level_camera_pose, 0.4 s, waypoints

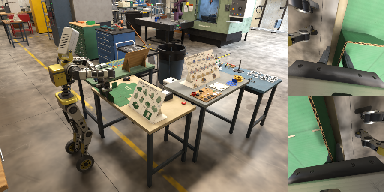R -413 1099 1979, -4 100 6, -77 1 -64, 3. L -485 1093 2065, 4 100 -5, 78 0 63, 36. Base. Camera 1120, 0 48 88, 100 0 0
R397775745496600506423501436003 L379773766504600495578500563036 B500500500

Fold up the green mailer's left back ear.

R397775745496600506423501436000 L379775766504600495577500563036
